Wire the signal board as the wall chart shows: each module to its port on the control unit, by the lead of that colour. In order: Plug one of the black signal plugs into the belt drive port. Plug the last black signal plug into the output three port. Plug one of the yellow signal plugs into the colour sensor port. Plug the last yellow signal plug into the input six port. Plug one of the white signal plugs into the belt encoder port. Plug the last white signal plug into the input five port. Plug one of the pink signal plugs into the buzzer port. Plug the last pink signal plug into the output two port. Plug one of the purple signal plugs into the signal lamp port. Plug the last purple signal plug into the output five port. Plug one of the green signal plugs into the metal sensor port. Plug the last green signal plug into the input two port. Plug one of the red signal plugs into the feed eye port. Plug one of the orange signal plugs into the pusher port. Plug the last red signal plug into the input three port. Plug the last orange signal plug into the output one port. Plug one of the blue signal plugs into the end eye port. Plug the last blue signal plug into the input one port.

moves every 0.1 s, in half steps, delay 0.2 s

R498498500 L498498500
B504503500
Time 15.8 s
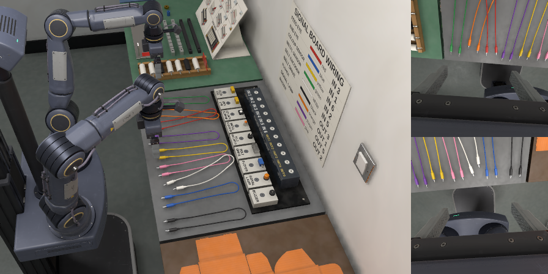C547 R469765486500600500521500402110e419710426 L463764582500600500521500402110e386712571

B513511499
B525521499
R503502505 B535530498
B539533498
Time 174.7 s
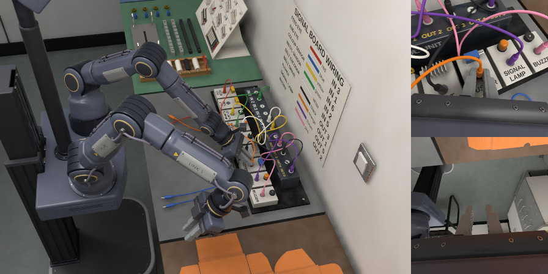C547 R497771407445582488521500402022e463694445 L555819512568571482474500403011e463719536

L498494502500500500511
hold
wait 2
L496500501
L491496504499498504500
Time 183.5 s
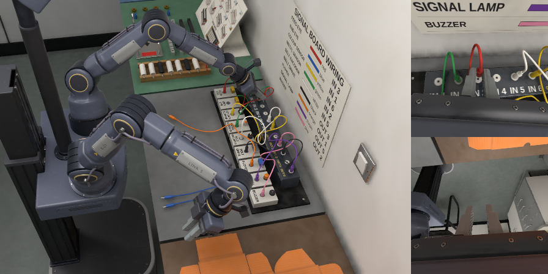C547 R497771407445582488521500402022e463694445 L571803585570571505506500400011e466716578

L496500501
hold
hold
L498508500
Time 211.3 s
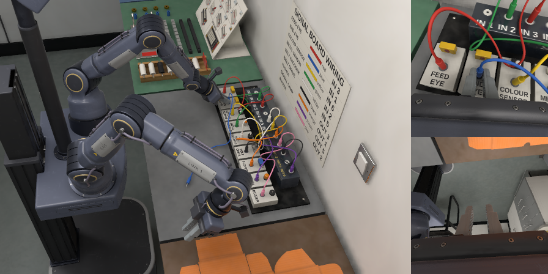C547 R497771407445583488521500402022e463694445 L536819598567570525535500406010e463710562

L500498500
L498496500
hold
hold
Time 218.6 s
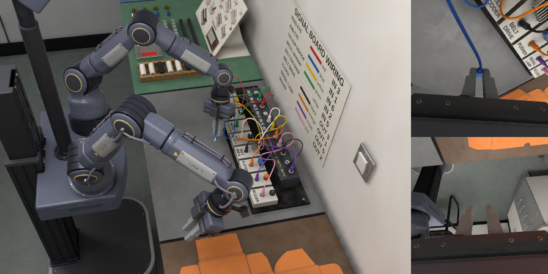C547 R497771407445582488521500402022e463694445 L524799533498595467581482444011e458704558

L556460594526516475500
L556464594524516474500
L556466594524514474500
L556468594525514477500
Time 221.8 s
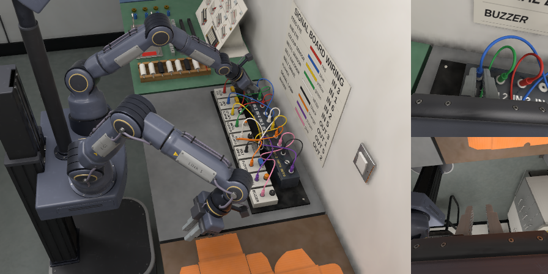C547 R497771407445582488521500402022e463694445 L566809607568570522531500405011e468718577

L498520502
L498512502
L498504502
L498496502
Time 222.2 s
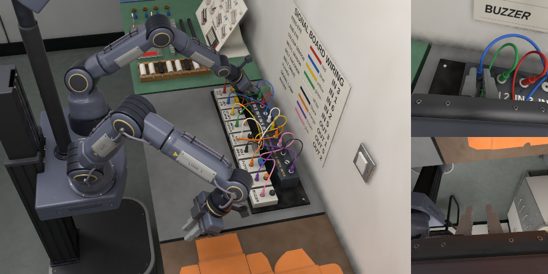C547 R497771407445582488521500402022e463694445 L566811607568570522531500405011e469719577

L498494502
hold
hold
hold
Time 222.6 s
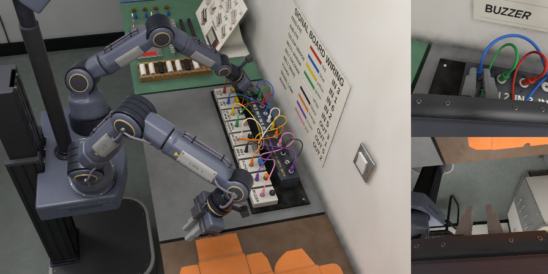C547 R497771407445582488521500402022e463694445 L566811607567571522531500405011e468719577

L498494502500500498514
L498494502500500498511
hold
hold
L492498498
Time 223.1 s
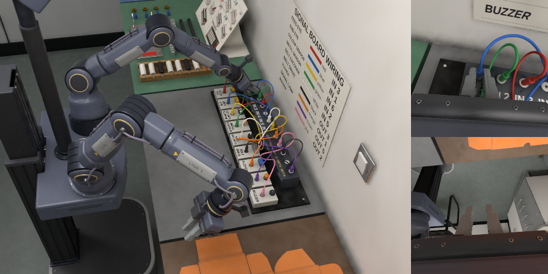C547 R497771407445582488521500402022e463694445 L567810607568570522531500405019e468719577

L478488495499500506500
L461470492498500510500
L437456490497502516500
L414448492496502520500
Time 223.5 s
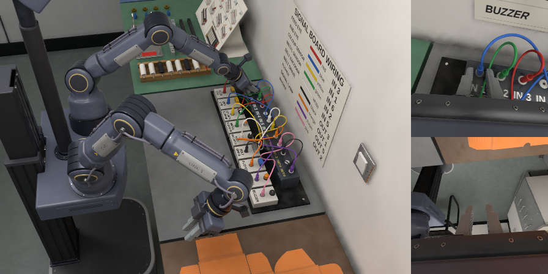C547 R497771407445582488521500402022e463694445 L564808606566572521531500405022e467717577

L403450494493502521500
L395454496493502523500
L394462500493504525500
L391466503493504525500
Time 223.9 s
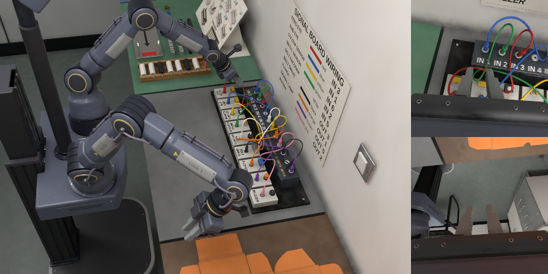C547 R497771407445582488521500402022e463694445 L545797604556581518529501404022e455703578

L388468507493502523500
L388472507495502523500
L386476508495504525500
L387478511493504525500e432474512
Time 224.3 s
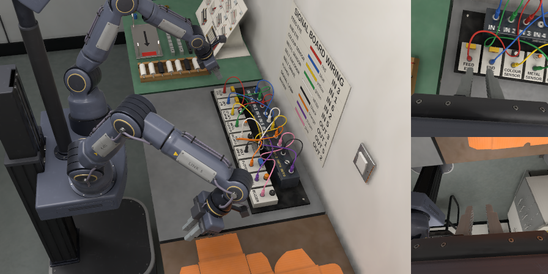C547 R497771407445582488521500402022e463694445 L519790605540591512527501404022e435689583

L387482513493502523500e434478512
L383482514493502525500
L384484514495502525500
L386488515495502523500
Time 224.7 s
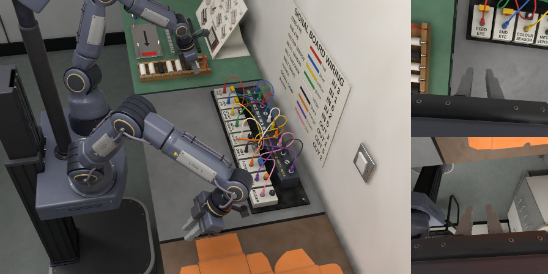C547 R497771407445582488521500402022e463694445 L495785607523597506524501403022e419684586

L384488516495502525500
L386490516493504525500
L407492515494502519500
L434494510497502514500
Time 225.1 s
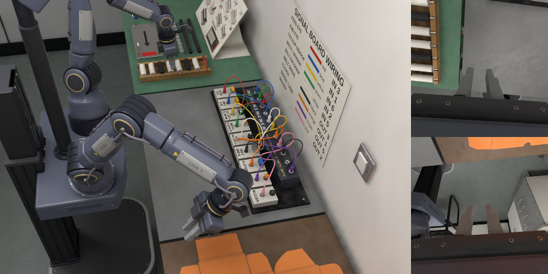C547 R497771407445582488521500402022e463694445 L471783610507600502522500402022e404683590

L464498507
L487500503499500504500
hold
hold
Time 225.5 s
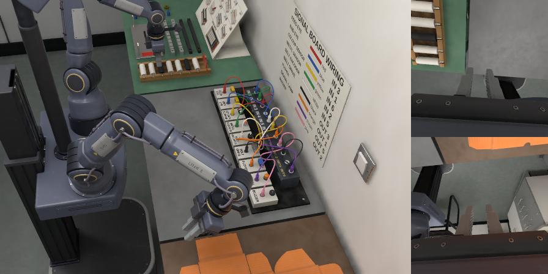C547 R497771407445582488521500402022e463695445 L463782612501600500521500402022e398683592

hold
hold
hold
hold
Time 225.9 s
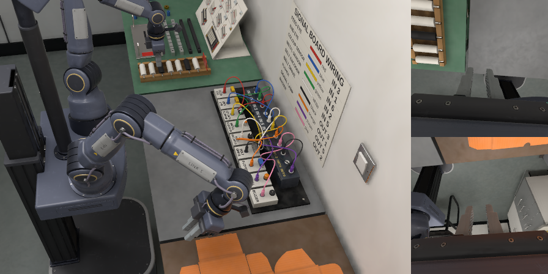C547 R497771407445582488521500402022e463695445 L463782612500600500522500402022e399683591

hold
hold
hold
hold
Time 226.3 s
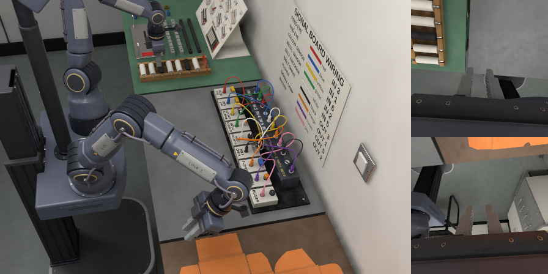C547 R497771407445582488521500402022e463694445 L463782612500600500522500402022e399683591

done
